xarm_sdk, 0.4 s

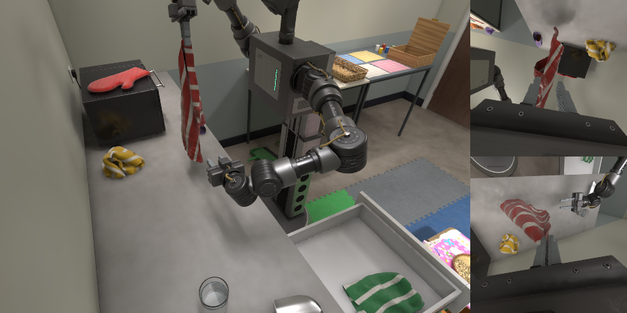R 506 88 1457, 10 40 -91, -16 91 38, 2. L 515 323 1131, 0 -98 -22, 100 0 -1, 32. Camera 766 1016 1739, -33 -70 -63, -90 43 0
right.set_servo_cartesian([506.0, 88.1, 1457.2, 157.2, 9.2, -173.8])
right.set_gripper_position(15)
left.set_servo_cartesian([514.6, 323.5, 1131.4, -178.3, 77.5, 91.7])
left.set_gripper_position(244)

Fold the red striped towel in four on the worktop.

right.set_servo_cartesian([507.3, 85.7, 1457.0, 155.8, 3.0, -186.2])
right.set_gripper_position(0)
left.set_servo_cartesian([517.9, 313.2, 1140.7, -178.3, 78.5, 91.8])
